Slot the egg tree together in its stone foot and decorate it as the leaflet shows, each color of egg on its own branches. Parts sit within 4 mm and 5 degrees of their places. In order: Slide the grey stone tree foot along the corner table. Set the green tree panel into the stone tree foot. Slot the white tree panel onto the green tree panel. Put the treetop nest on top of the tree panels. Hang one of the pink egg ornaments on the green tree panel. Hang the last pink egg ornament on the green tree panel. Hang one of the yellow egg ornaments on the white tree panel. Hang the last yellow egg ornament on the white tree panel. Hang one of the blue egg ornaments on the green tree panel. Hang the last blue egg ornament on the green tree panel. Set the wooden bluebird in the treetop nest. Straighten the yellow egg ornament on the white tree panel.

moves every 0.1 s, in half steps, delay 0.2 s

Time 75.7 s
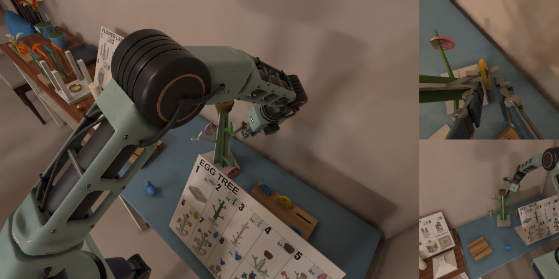C549 R534646384484591539594501535022e485539308

hold
hold
R501482493
R505462482
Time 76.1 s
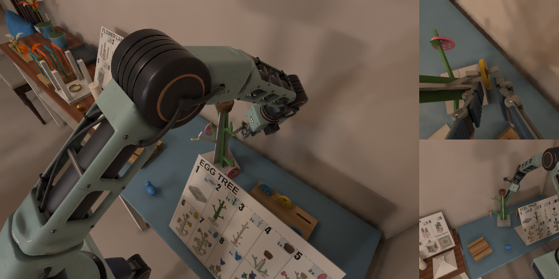C549 R534646384484591539594501535022e485539308

R510444471499498498500
R517440461496494497508
R528468447489488496500
R540508435483482492500
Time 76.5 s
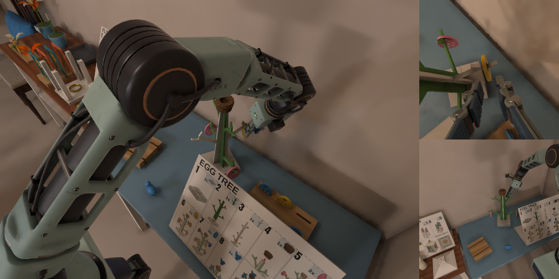C549 R536637379485591539593501536022e484535305

R543540436481478492500
R539548442480476490500
R536546445479476488500
R536542445480476485500
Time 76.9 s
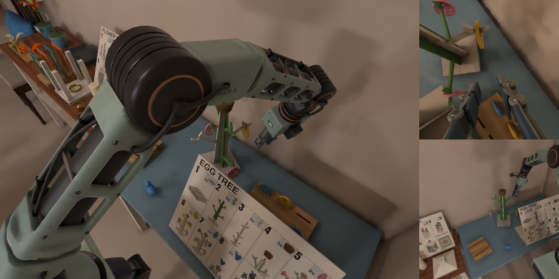C549 R545640364486596524586501550030e487538305

R536538445480476485500
R539534442482476484500
R541536441483478484500
R538542440484480485500
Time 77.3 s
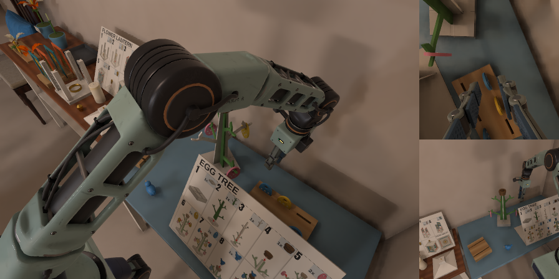C549 R553649352493599507576501565030e489541307

R528550456488484488500
R518556474491488491500
R507550488
R503536496
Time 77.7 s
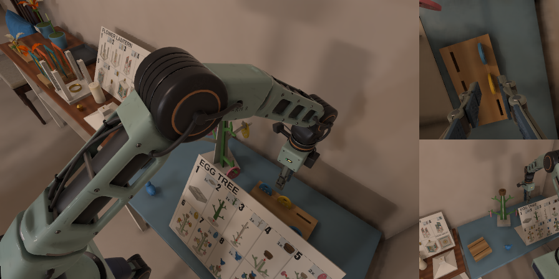C549 R559659342501600498567501574030e491545308

R500518500
hold
R500500500
Re494500507
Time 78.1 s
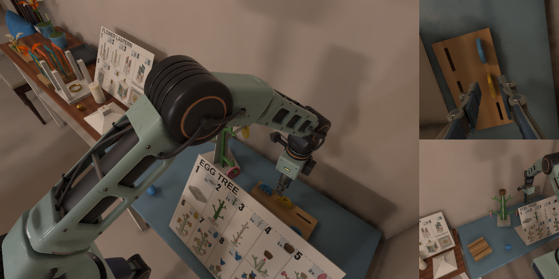C549 R559664342502600497567501575030e493547309

hold
hold
R500512500499500498500
R499526498
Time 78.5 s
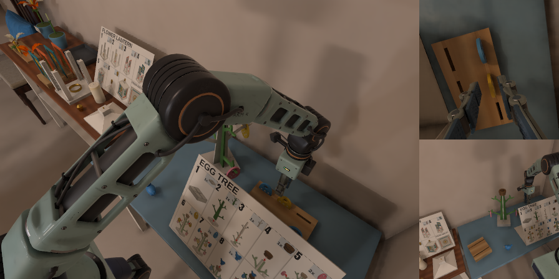C549 R559664342502600497567501575030e492547310

R499542498
R500548500
R501548502
R500540500499500498494
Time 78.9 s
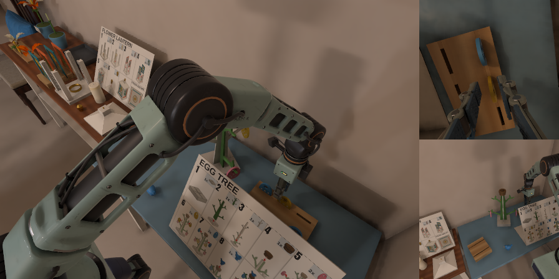C549 R559671341503600497567501575030e493549311

R500530500
R498524501
R500512500
R500504500
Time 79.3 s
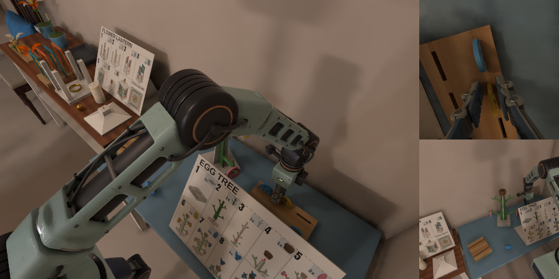C549 R559679341503600496567501575024e496555313

hold
R500500500500500500476
hold
hold
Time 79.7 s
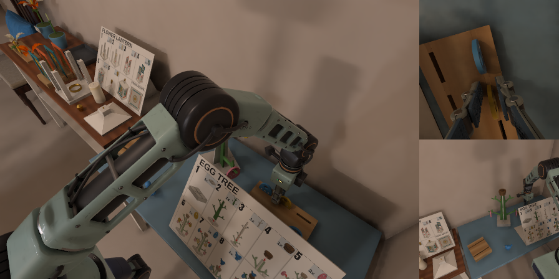C549 R559680341503600496567500575022e496555313

hold
hold
hold
hold
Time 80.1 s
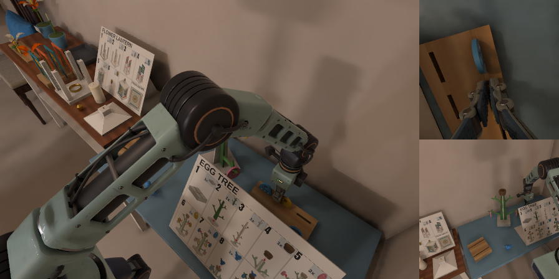C549 R559680341503600496567500575006e496555313

hold
R500478500
R498454501
R496428502
R495412503501502502500
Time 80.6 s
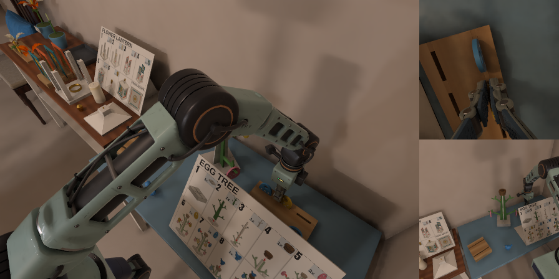C549 R559677341504600497567500575005e495554312

R486400504501504502500
R477396507
R468396513498504501500
R465400514498506501500
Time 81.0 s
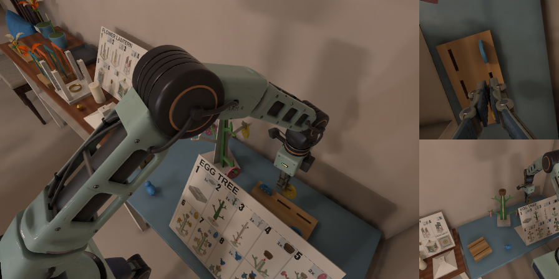C549 R557657342503600497568500573005e490544309

R459402515501506502500e449452491
R450406517501506502500
R445408519499508503500
R441412521499510503500
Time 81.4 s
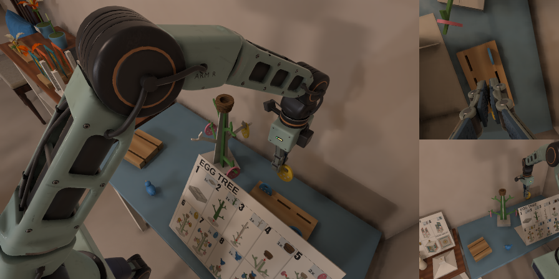C549 R547633346503600498571499570005e476529305

R435418522501510502500
R427424523501510502500
R419432525501512502500
R413442526499512503500
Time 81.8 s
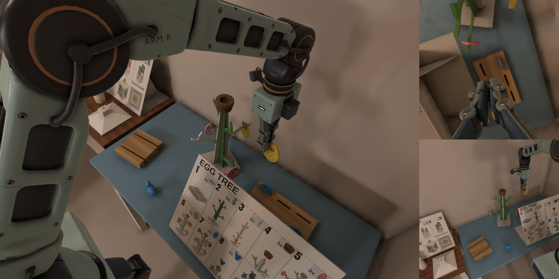C549 R535617350503600498575499566005e467523302

R406456527499514503500
R400470527501516502500
R396488527501516502500
R397504526502514504500
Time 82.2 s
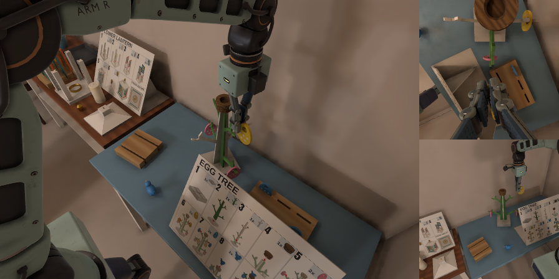C549 R513605357502600498583499556005e452515296

R399522526502514504500
R401536525501514502500
R407550524501512502500
R412560524503510501500
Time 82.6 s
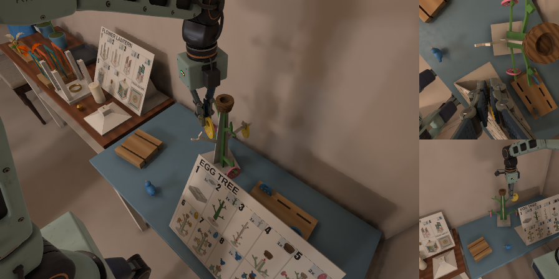C549 R494607362501600498588500548005e446512293

R423570525503510501500
R432578525501510502500
R452586529501508502500
R473588533503506501500
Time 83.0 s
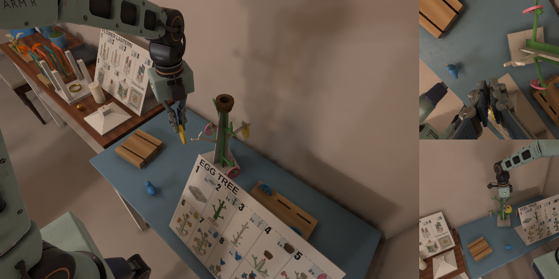C549 R474624368501600499592500540005e442513297

R505576533503506501500
R532556529
R542534522503504501500e517524536
R534520515
